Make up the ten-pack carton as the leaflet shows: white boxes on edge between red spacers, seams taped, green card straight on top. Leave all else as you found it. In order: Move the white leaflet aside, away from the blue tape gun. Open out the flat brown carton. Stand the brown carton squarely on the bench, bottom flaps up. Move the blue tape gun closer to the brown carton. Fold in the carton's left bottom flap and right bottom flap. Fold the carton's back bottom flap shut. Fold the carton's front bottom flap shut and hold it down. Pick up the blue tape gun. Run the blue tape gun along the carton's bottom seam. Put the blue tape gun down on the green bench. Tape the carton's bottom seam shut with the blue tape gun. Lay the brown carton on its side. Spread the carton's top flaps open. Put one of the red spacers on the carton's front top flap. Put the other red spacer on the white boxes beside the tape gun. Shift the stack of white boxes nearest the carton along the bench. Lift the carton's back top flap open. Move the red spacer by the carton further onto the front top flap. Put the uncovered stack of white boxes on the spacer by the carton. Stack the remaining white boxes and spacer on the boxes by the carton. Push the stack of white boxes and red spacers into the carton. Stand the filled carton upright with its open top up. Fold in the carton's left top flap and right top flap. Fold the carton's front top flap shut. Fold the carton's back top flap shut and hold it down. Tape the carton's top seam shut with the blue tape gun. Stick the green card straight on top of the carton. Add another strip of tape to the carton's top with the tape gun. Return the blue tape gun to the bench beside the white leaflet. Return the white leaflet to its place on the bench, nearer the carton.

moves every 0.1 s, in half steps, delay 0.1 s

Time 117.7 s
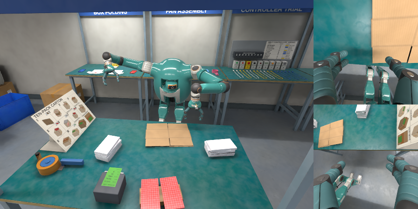C527 R403616583520583448402522496098t500442646i512557647m488557647e402593683 L560661507501600500400501509087t500555646i512452647m488452647e622615546

R594546444503462520500e479476436 L410526460500488500500i500500499m500500499
R592544443501462518500 L414522461497490500500t500497500i500506500m500506500
R591544444501464518500 L449514477497494500500t500500499i500501500m500501500
R592544445501464518500 Lt500500499i500501500m500501500
R595546445503464517500 L500500500t500490500i500507500m500507500
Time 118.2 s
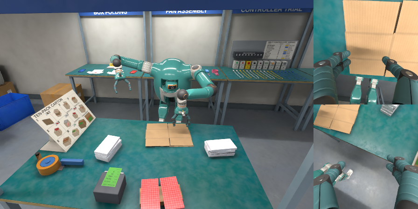C527 R429629567521588457408504462099t500441646i512557647m488558646e397584664 L539668497502600501400502500075t500548646i512457647m488457647e598618539

R594546444501462518500 Lt500497500i500499500m500499500
R592546443503462520500e516466371 L500500500
R592544443503464520500e529470367
R595542443501464518500e543480364
R592546445501464518500e553488372
